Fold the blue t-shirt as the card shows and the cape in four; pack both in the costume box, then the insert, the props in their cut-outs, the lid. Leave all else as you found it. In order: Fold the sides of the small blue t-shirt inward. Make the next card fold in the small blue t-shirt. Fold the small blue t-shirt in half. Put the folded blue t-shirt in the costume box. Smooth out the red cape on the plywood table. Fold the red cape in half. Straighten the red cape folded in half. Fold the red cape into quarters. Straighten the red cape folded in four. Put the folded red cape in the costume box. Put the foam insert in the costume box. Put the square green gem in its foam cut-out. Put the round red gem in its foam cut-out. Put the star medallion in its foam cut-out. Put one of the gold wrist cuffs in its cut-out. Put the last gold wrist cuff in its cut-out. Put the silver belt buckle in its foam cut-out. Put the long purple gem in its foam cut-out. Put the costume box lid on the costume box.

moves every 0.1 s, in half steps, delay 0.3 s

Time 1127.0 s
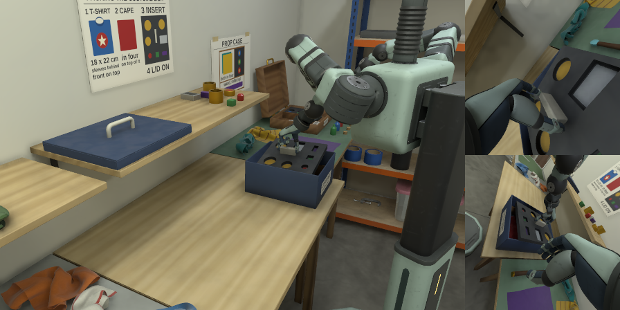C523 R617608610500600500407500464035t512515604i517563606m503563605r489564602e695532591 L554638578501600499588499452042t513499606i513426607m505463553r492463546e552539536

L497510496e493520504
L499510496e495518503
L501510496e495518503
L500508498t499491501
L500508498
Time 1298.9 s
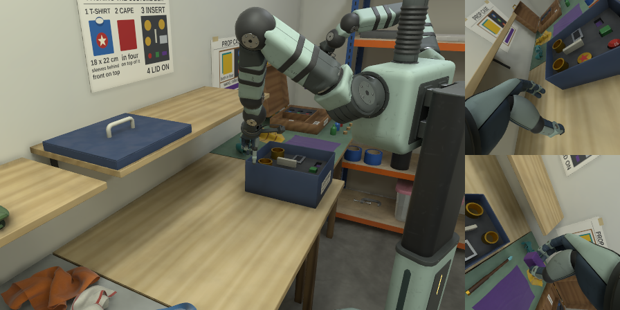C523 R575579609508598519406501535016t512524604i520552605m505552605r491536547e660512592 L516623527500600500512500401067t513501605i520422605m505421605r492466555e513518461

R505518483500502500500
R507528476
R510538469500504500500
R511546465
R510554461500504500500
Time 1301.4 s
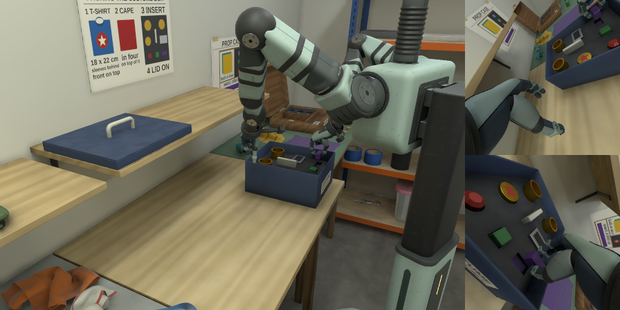C523 R586644582510598519412500547015t513524604i520552605m505552605r491536547e620543598 L516623527500600500512500401067t513501605i520422605m505421605r492466555e514518461

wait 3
R502498500
hold
hold
R502498500
hold
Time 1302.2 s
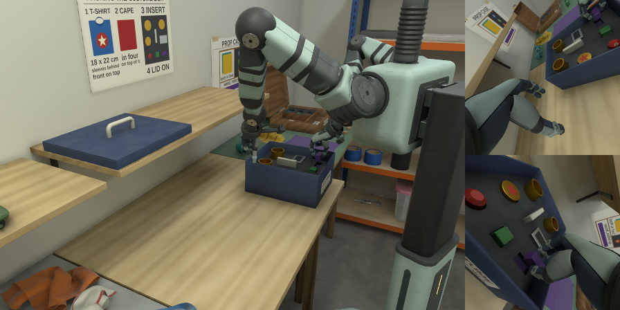C523 R586645582510598518412500547015t513524604i520552605m505552605r491536547e620543598 L516623527500600500512500401067t513501605i520422605m505421605r492466555e513518461

hold
R504502499
R504506497
R504508497
R504508497
R504508497
R502508498
R502508498
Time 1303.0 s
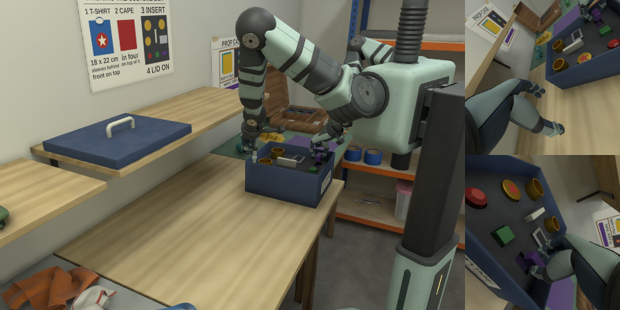C523 R587646582510598518412500547015t513524604i520552605m505552605r491536547e620545598 L516623527500600500512500401067t513501605i520422605m505421605r492466555e513518461

R504508497
R504508499
R502508500
R502508500
R502508498
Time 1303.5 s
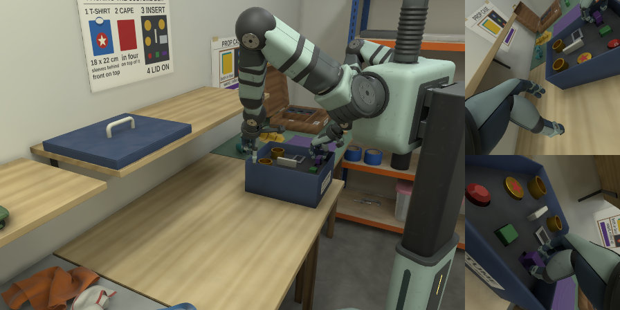C523 R587649582510598518412500547015t513524604i520552605m505552605r491536547e619547598 L516623527500600500512500401067t513501605i520422605m505421605r492466555e513518461

R502508498
R502508498
R504508499
hold
hold
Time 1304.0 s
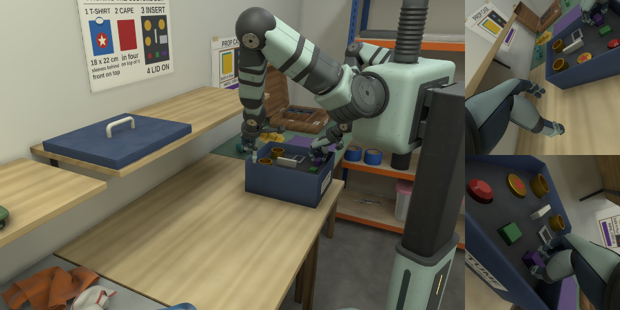C523 R586651582510598519412500547015t513524604i520552605m505552605r491536547e619550599 L516623527500600500512500401067t513501605i520422605m505421605r492466555e513518461

hold
Rt501506499i499497499m500497499
Rt501500500i500499500m500499500
Rt500499500i500501500m500501500
hold
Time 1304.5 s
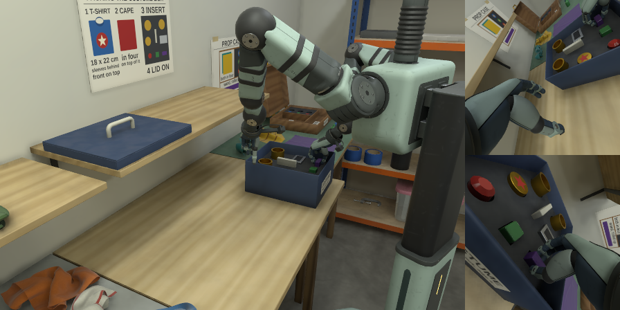C523 R587652582510598519412500547015t513524604i520552605m505552605r491536547e619550599 L516623527500600500512500401067t513501605i520422605m505421605r492466555e514518461

Rt500500499i500501500m500501500
Rt500499500i500502500m500501500
Rt500496500i500504500m500505500
Rm500504500
Rt500498500i500504500m500504500r500499502
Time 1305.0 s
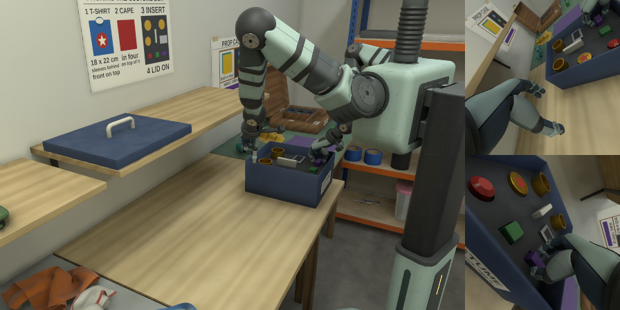C523 R587652582510598518412500547019t513522604i520554605m506553605r491536547e619550599 L516623527500600500512500401067t513501605i520422605m505421605r492466555e514518461

Rt500501500r500499504
Rt500501500r500499504
Rm500501500r500499505
Rr500499504
Rr500499504
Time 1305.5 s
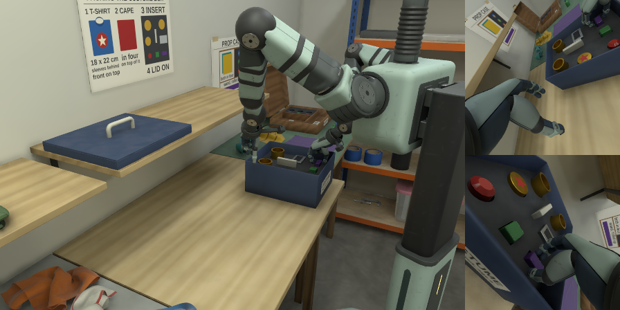C523 R587652582510598518412500547027t513519604i520559605m506558605r491535549e619550599 L516623527500600500512500401067t513501605i520422605m505421605r492466555e513518461

hold
R502494498
R502488498
R504476499e511486504
R504464499e513474502
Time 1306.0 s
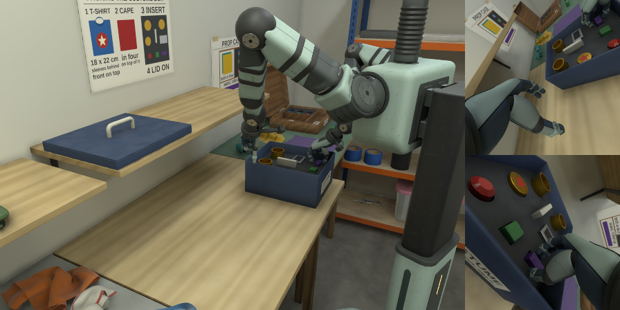C523 R587652582510598518412500547027t513519604i520559605m506559605r492533555e619550599 L516623527500600500512500401067t513501605i520422605m505421605r492466555e513518461

R504458499e507466496
R504458499e507462494
R502468500e507466494
R502484498e504486497
Re505500503
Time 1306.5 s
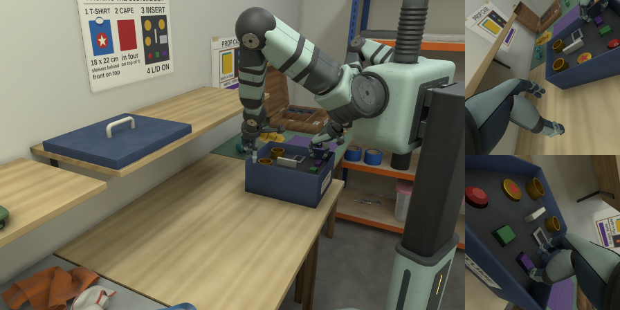C523 R587644582510598518412500547027t513519604i520559605m506559605r492533555e621542598 L516623527500600500512500401067t513501605i520422605m505421605r492466555e513518461

hold
hold
hold
hold
Lt500501500i500498500r500500501
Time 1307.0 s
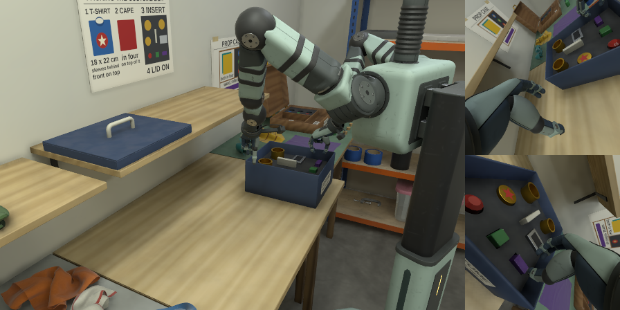C523 R587641582510598518412500547027t513519604i520559605m506559605r492533555e621541598 L516623527500600500512500401067t513501605i520422605m505421605r492466555e513518461

Lt500504500i499495500m500497500r500502511
Lt500507499i498494500m499493500r498490534
Lt500508499i498494500m498491500r497464545
Lt500506499i498496500m498492500r496443533
Li499496499r499457513
Lr501475500
Lr501491498
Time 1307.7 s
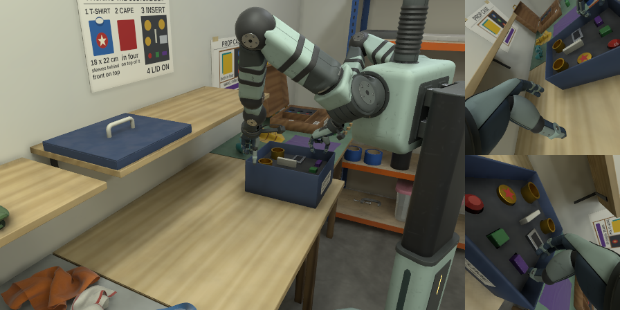C523 R587641582510598518412500547027t513519604i520559605m506559605r492533555e621541598 L516623527500600500512500401081t513508604i518414605m504413606r489447598e513518461

Lt500499501i500502501m500502500r501500499
R502498500 L502494500t500496501i500506501m500505500r500506499
R502496500 L502490500t500492501i500509501m500508500r500506500
R502492500 L504484499500498500500t500495501i500505500m500505500r500505500
R502488500 L502476500i500504500m500504500r500504500
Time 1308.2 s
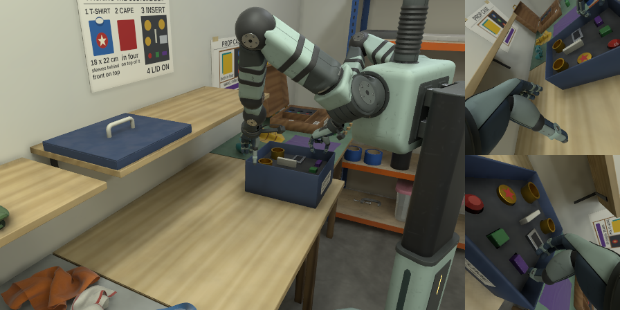C523 R587641582510598518412500547027t513519604i520559605m506559605r492533555e621540598 L516623527500600500512500401081t512510603i517412605m503411605r490413602e514518461

R504484499 L502466500500496500500m500505500
R504480499 L500458500500496500500m500504500r500502500
R502476500 L498452500500494500500t500500499
R502472502 L498446498500494500500t500498499
R502470502 L496440499500494500500t500496500
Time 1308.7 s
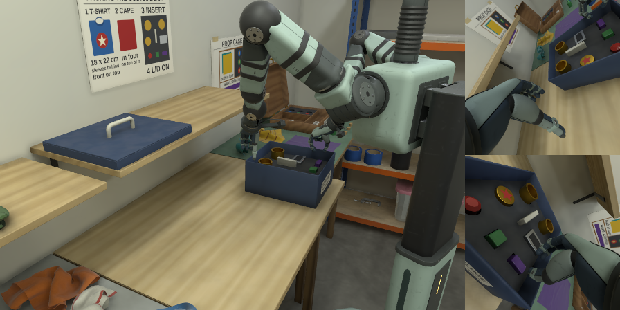C523 R587638582510598518412500547027t513519604i520559605m506559605r492533555e622537597 L516617527500600500514500401070t513503605i517421605m503420605r490421602e518512458

R503470504 L492438502500492500500i500502500m500502500r500503500e547462490
R505472503500498500500 L490442502500492500500t500499500i500501500m500501500r500502500e575438538
R505474503498496500500 L490446500500492500500t500496500i500503500m500504500r500504500e599426586
R506476507498494500500 L487444498500490500500t500496500i500504500m500504500r500503500e606436599
R508474509496490503500 L480438494500488500500t500496500e598460590
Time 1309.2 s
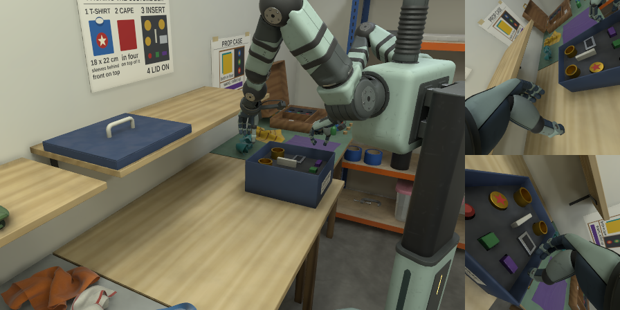C523 R586631583510598518412500547027t513519604i520559605m506559605r492533555e625531596 L514603527500600500520500402066t513500605i517422606m503422605r490422602e528504455

R508472509496486501500 L468434484500486500500t500497500i500501500m500501500e582476571
R508470509496486501500 L460434473500484500500t500492500i500503500m500502500e557488548
R510472508496486501500 L450438465500484500500t500499500i500501500m500501500e532496526
R510472510496484501500 L443444459500484500500t500497500i500502500m500502500e512500518
R511472512496484501500 L438452457500482500500t500502500i500499500m500499500e498504521
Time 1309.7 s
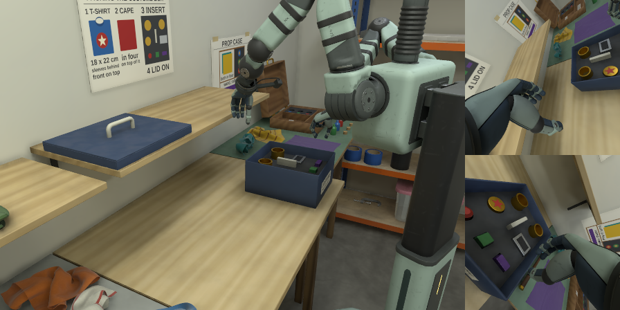C523 R588624585508598516408501539027t513519604i520559605m506559605r492533555e644528601 L507585525500600500531500405057t513495605i517426606m503426605r490426602e557489478

R511474516496486501500 L437462460500482500500t500502500m500499500e483508526
R514476520496486501500 L437472462500484500500t500498500i500502500m500503500r500503500e473512528
R517474521496484501500 L440482465500484500500t500496500i500504500m500505500r500505500e465516528
R518474521496484501500 L440490467500482502500r500505500e462520526
R519476523496486501500 L440494465500482502500i500501500m500501500e460518514
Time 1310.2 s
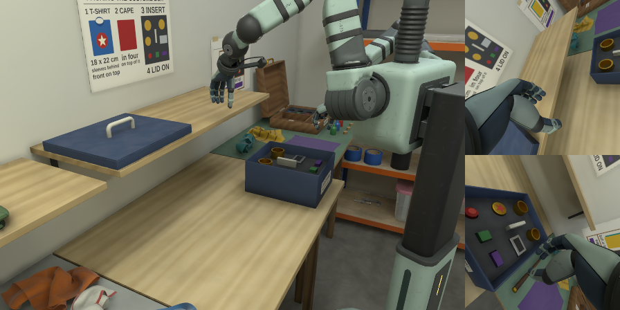C523 R591616589505599513403501526027t513519604i520559605m506559605r492533555e665530603 L491572515500600500546500411054t513494605i517427606m503427606r490426602e556490484

R519478523496486501500 L440494465500482500500t500493499i500504499m500502499e457514499
R521478524496486501500 L436494466500482500500t500501500i501500500m500501500
R522478526496486501500 L434496466500482500500t500501500i500501500
R524480528496486499500 L434496466500482500500
R524480530496486499500 L432496469500482502500
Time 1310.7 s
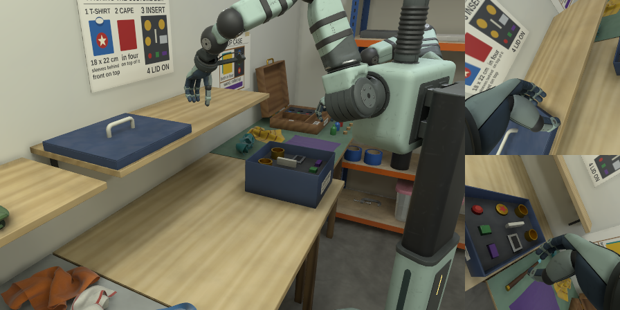C523 R595610595502599510401501511027t513519604i520559605m506559605r492533555e683536600 L474570506500600500560500420042t513487604i517432605m503432605r490431602e545494486

R527480531496484501500 L430496467500482502500
R527482533496484501500 L430498467500482500500
R527484533496486501500 L428496468500480502500
R529486533496486499500 L429498470500482502500
R529488533496488499500 L431498471500484502500
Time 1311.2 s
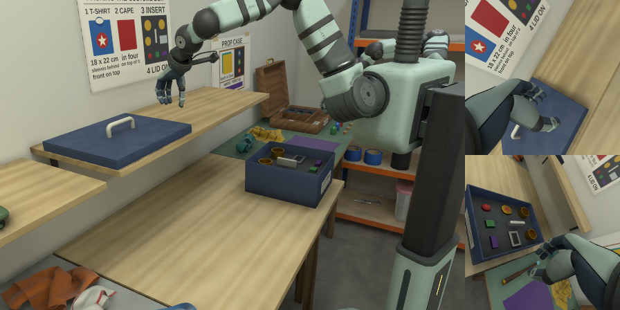C523 R602605604501600506400501497027t513519604i520559605m506559605r492533555e693540597 L455569498500600500573500431045t513489605i517432605m503432606r490431602e533500480

R527490531496488501500 L435498472500484500500
R524490528498488500500 L442498475500486500500
R521492524498490500500 L451498477500488502500
R520494520498492500500 L460498482500490502500
R518496517498494500500 L466498484500492500500
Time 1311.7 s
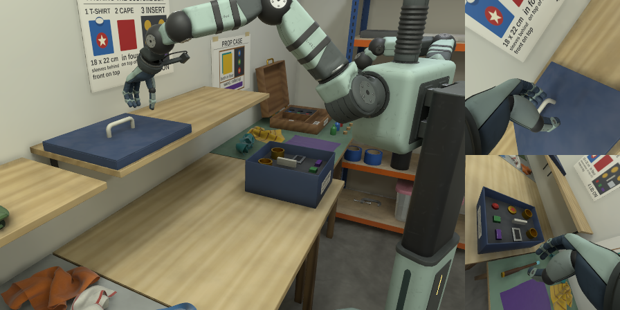C523 R609602613500600502401500484027t513519604i520559605m506559605r492533555e696542595 L435568490501600500583499444045t513489605i517432605m503432606r490431602e521508473

R515496513498496500500 L473498487500494500500
R510498510 L480498490500496502500
R507498507500498498500 L489500494
L495498497500498500500
R504500501500498500500 L500498498
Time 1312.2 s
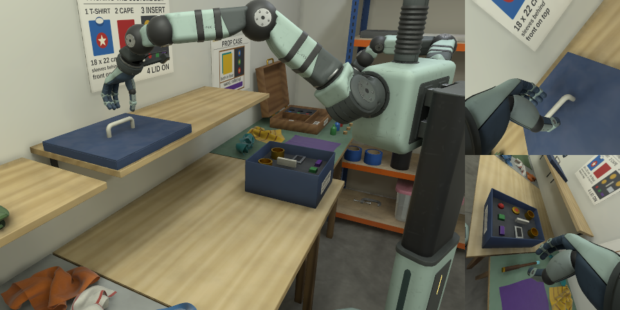C523 R613601618499600500402499478027t513519604i520559605m506559605r492533555e696543595 L425568486500600500587500451045t513489605i517432605m503432606r490431602e515515469

R502500500
hold
hold
hold
hold
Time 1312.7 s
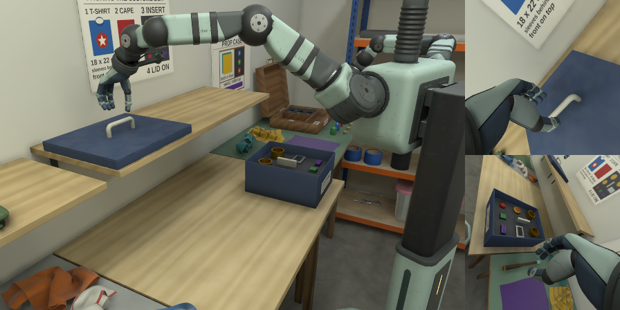C523 R614601619500600500403500477027t513519604i520559605m506559605r492533555e696542595 L423568486500600500588500452045t513489605i517432605m503432606r490431602e514517468

L504498499
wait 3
Lr500503500
Lt500495500i500503500m500502500
L502502500t500499500i500501500r500501500
L500506500t500498500i500501500r500501500
L500508498i500501500
L500508498
L500510498500500502500
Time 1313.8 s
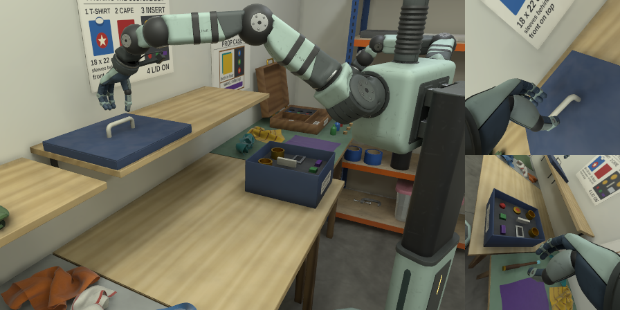C523 R613601619500600500403500477027t513519604i520559605m506559605r492533555e696542595 L423569486500600500588500452041t513487605i517434605m503434606r490434602e514517469

L500510500
L502510500
L504510499
L504510497
L504510497
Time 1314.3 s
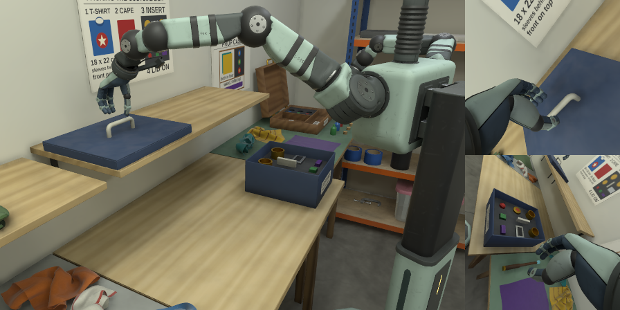C523 R613601619500600500403500477027t513519604i520559605m506559605r492533555e696542595 L422571486500600500588501452040t513487605i517434605m503434606r490434602e513518469

L502510498
L502508500
L502510500
L504510499
L504510497
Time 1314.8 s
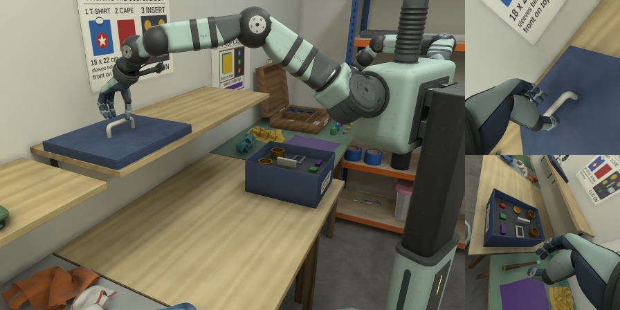C523 R613601619500600500403500477027t513519604i520559605m506559605r492533555e696542595 L423574486500600500588501452040t513487605i517434605m503434606r490434602e513518470

L502508498
L502508498
hold
L504502499
L504500499
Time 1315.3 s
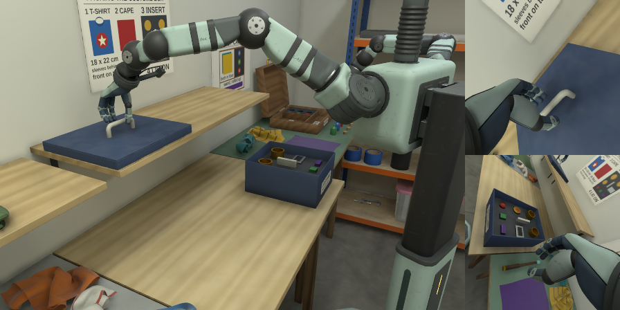C523 R613601619500600500403500477027t513519604i520559605m506559605r492533555e696542595 L422578486500600500588500452040t513487605i517434605m503434606r490434602e512519470

hold
hold
Lt500499500i500501500m500502500r500501500
Lt500496500i500505500m500505500r500504500
Lt500495500m500505500r500505500
Lt500495500i500505500m500506500r500505500
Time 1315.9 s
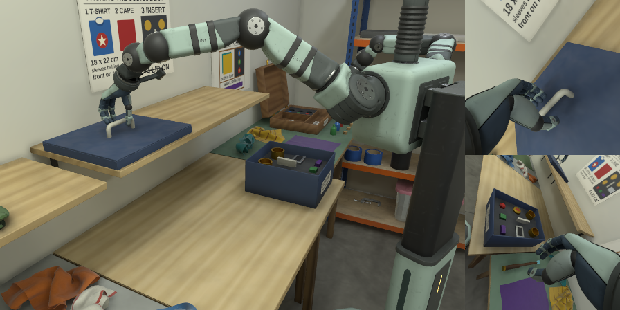C523 R613601619500600500403500477027t513520604i520559605m506559605r492533555e696542595 L423578486500600500588501452040t513487605i517435605m503434606r490434602e512519470

Lt500496500i500505500m500506500r500505500
Lt500496500i500505500m500506500r500505500
Lt500496500i500505500m500506500r500505500
Lt500495500i500505500m500506500r500505500
Lt500495500i500505500m500506500r500505500
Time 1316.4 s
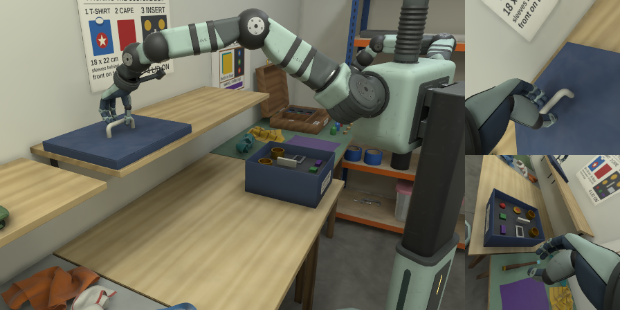C523 R613601619500600500403500477027t513519604i520559605m506559605r492533555e696542595 L423578486500600500588501452025t513480605i517443605m504443606r490442602e512519470

Lt500495500i500505500m500506500r500505500
Lt500495500i500506500m500506500r500505500
Lt499495500i501506500m500501499r500505500
Lt499499500i501506500r500505500
Lt500496499i500503499m500503499r500506500
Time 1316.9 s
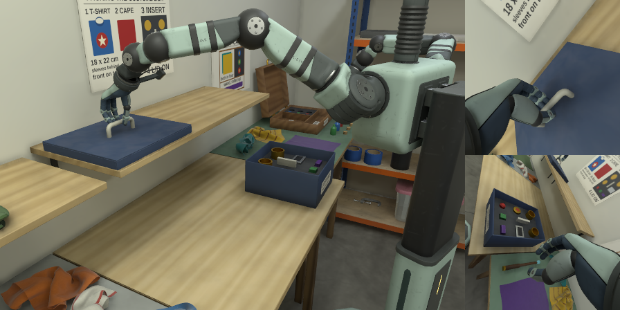C523 R613601619500600500403500477027t513520604i520559605m506559605r492533555e696542595 L423578486500600500588501452011t513474605i517450606m503451606r490450602e512519470

Lt501487496i499507497m500507498r500502499
Lt502478491i499510495m500508497r500503498
Lt503475490i499512495m500507497r500504498
Lr500503499
Lm501507497r501503499
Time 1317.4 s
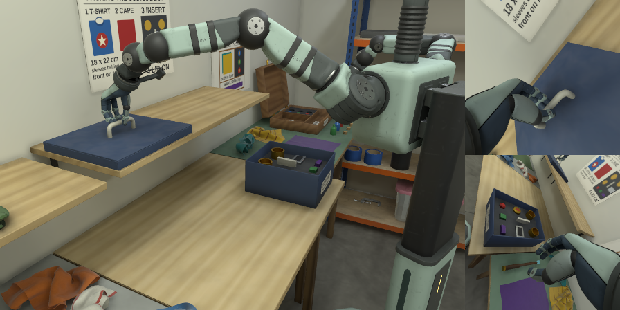C523 R613601619500600500403500477027t513519604i520559605m506559605r492533555e696542595 L423578486500600500588500452007t513473605i518453605m503453605r489453602e512519470

Lr501504499
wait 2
L502494498
L502490498
L502484500
L504478499
L506474501t500477491i499514494
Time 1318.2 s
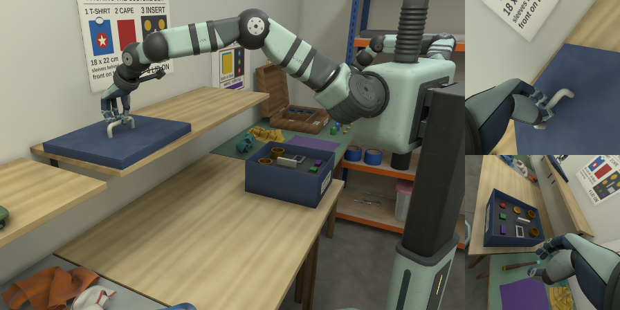C523 R613601619500600500403500477027t513519604i520559605m506559605r492533555e696542595 L422578486500600500588500452006t514472605i517453606m504453605r490454602e512519470

L506474501
L508474500
L508476500
L508482500
L506486499t499478490m500507496
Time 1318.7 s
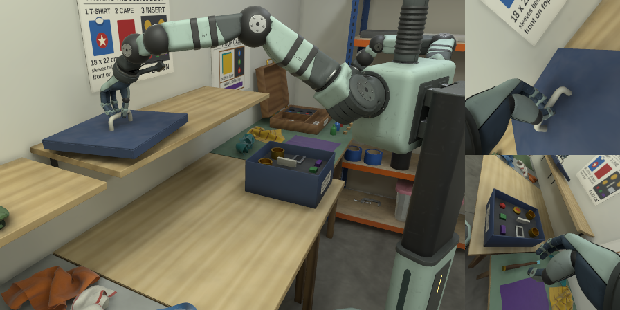C523 R613601619500600500403500477027t513519604i520559605m506559605r492533555e696542595 L423572486499600500588501452006t515471605i516452606m504454605r490456602e514517470

hold
L504494499
hold
hold
L506498501t498479491m501507497
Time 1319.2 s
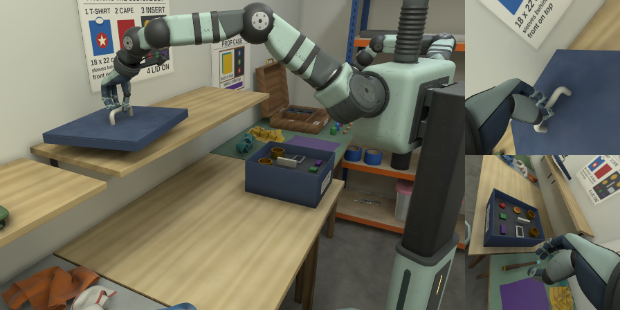C523 R613601619500600500403500477027t513519604i520559605m506559605r492533555e696542595 L424569486500600500588500452006t515471604i516452606m503454605r490456602e515516469

L509496502500502500500
L513494503500504500500
L519494504500506500500
L524494509500508502500
L531492512500510502500
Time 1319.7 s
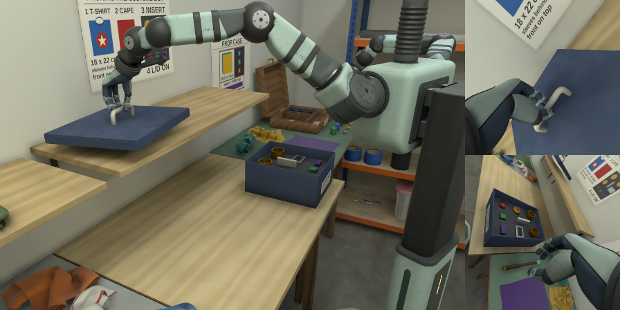C523 R613601619500600500403500477027t513519604i520559605m506559605r492533555e696542595 L425569487500600500587500451006t514471604i516452606m503454605r490456602e515515470

L536490515502510502500
L540490518502512500500
L547490521502514500500
L552492524500516502500t497479491i501515493
L555492530500520502500
